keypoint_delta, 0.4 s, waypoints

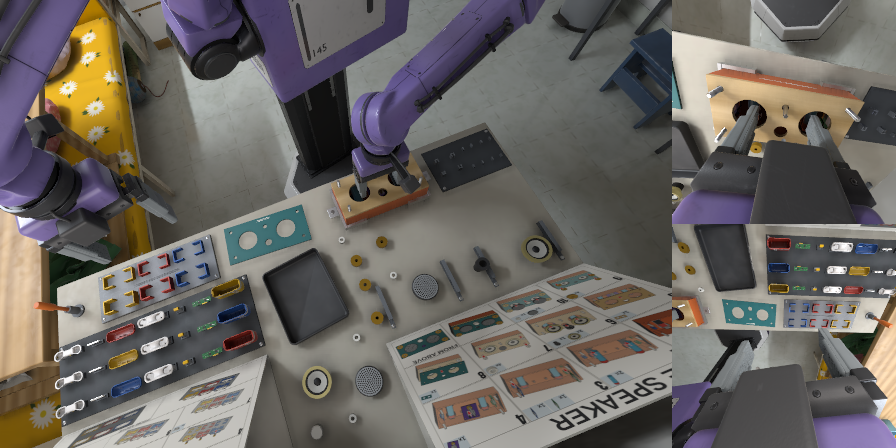R -328 399 155, 0 100 0, -84 0 -54, 94. L 24 626 334, 0 100 0, 94 0 35, 70. Base. Camera 685, -10 93 36, 99 11 0

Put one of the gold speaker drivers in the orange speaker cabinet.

R523517484473501482526501516 L502471498500499502500500501 B500500501
